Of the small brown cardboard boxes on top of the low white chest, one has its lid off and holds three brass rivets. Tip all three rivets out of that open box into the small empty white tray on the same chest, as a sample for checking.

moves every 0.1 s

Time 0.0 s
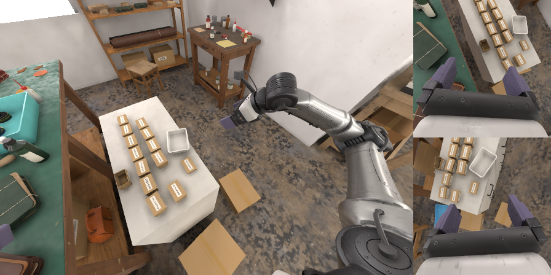C553 R521589339441575529553508585094e621589311 L389582252492565575600505505094e383610159 E467554

L500500500500500500476
L501509506499498500500
L502523516498496499500
L502532523498494498500
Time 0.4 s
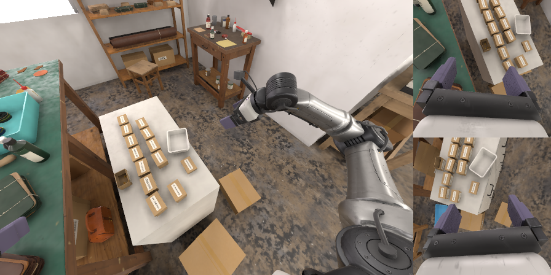C553 R521589339441575529553508585094e621589311 L389589256490567574599504509093e384612161 E467554

L502536526498493498500
L503538527497493499500
L503539527497493499500
L503540528497492498500
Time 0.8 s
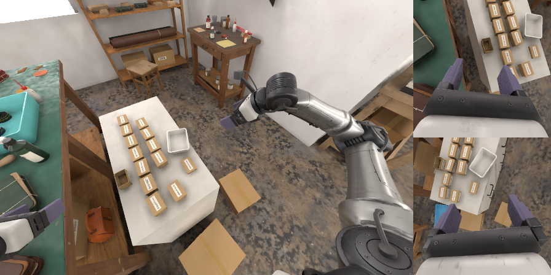C553 R521589339441575529553508585094e621589311 L390606268484570569598503520070e388620169 E467554

L503541528497492498500
L503540528497493498500
L503540528497492498500
L503540529497492498500
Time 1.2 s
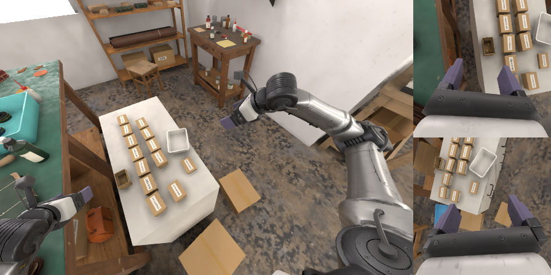C553 R521589339441575529553508585094e621589311 L391623280478574564595501531070e394629179 E467554

L503541529497492498500
L499500501500500500500
hold
hold
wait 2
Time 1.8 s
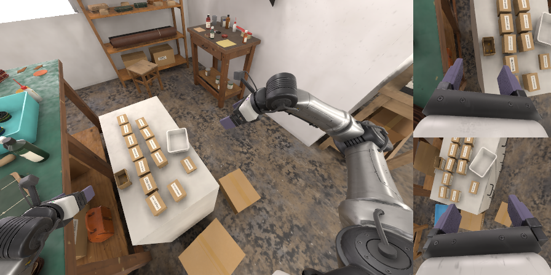C554 R521589339441575529553508585094e621589311 L391623280478574564595501531070e394629180 E467554

E504500
E521502
E550506
E584510
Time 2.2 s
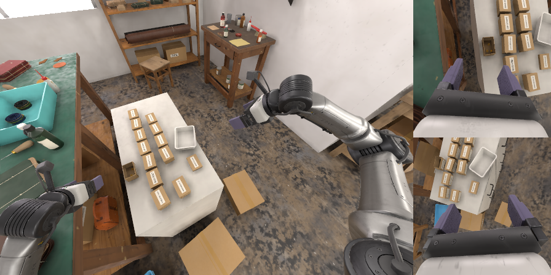C554 R534589335445576536563508578094e630589296 L398623293486574566598501519070e389629193 E474554

E613513
E632515
E638515
E631515
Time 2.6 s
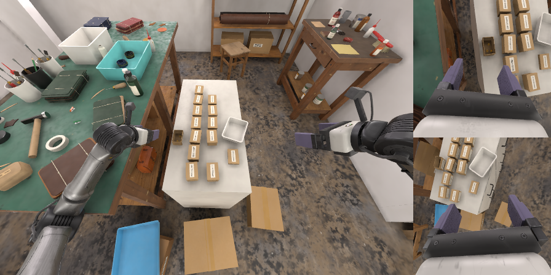C558 R585588302473576560594508533094e645587218 L447622339524574563593501464070e386628259 E506558

E610512
E579509
L501500501
hold
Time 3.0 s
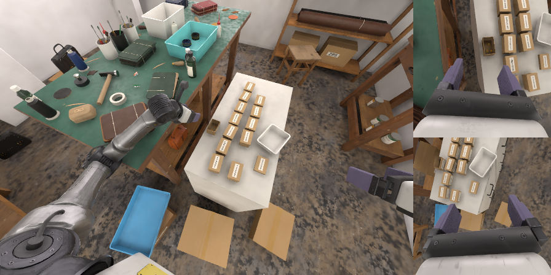C560 R603587271494576565600508500094e632587172 L485621351543574552577501436070e401627296 E525560

hold
hold
hold
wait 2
B500498501
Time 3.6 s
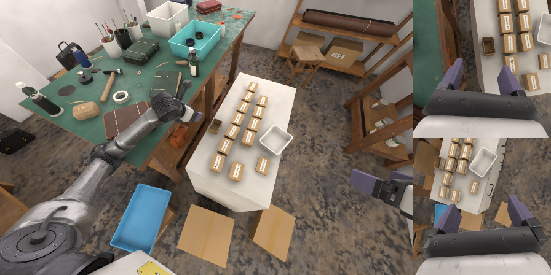C560 R603587270495576565600508499094e631587170 L486621351544574551576501435070e402627297 E526560

B500490502
B500478505
B500465508
B500454510
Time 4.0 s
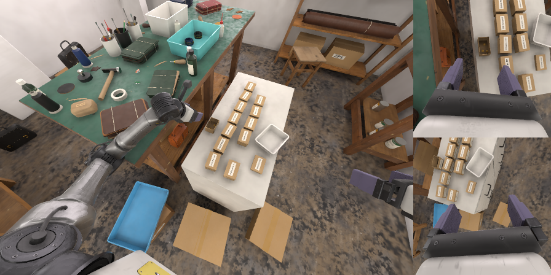C560 R603587270495575565600508499094e629587171 L486621351544574551576501435070e400627298 E526560

B499446511
B498440513
B498437514
B498437514
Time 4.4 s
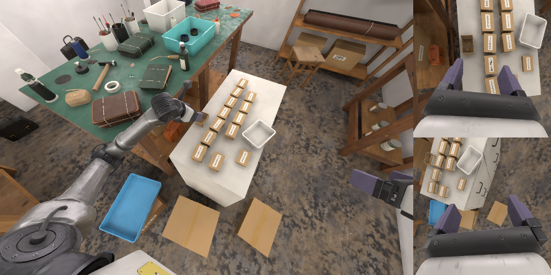C560 R604587270495575565600508499094e628587171 L486621351544574551576501435070e399627299 E526560

B497440513
B497446512
B497454510
B497464508
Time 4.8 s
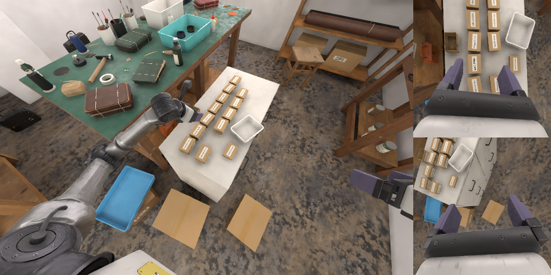C560 R604587270495575565600508499094e629587171 L486621351544574551576501435070e400627298 E526560

B498476505
B499488503
hold
hold
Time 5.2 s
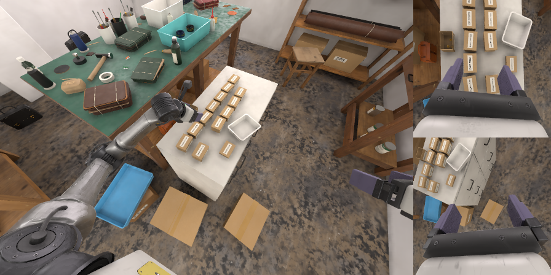C560 R603587270495575565600508499094e631587170 L486621351544574551576501435070e402627297 E526560

hold
hold
hold
hold
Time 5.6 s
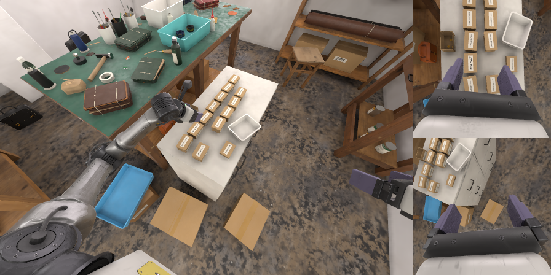C560 R603587270495575565600508499094e631587170 L486621351544574551576501435070e402627297 E526560

hold
R500500500 L495512514499499501500
L491524528498498501500
L488529535498497501500
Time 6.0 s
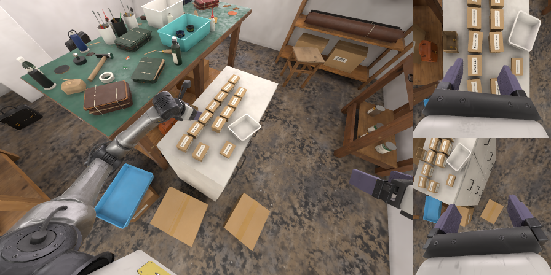C560 R603587270495575565600508499094e631587170 L484627359542575551577500436070e402627297 E526560

L487530537498496502500
L487531538497496502500
L487531539498497502500
L487531538498497501500
